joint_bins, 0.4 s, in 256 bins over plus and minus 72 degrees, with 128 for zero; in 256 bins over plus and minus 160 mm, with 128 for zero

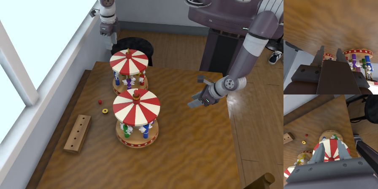R joints 43 41 18 82 0 39 -138, 395 -497 233, 0 0 -100, -100 -9 0, 42. L joints -15 58 35 69 76 36 31, 445 -47 86, -4 -58 -81, 100 -7 0, 42. Torso joints 815. Base. Camera 1135 25 829, -61 -30 -73, -44 90 0

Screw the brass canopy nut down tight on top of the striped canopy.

128 128 128 128 128 128 128 115 128 128 128 128 128 128 128 115 128 148 108 145
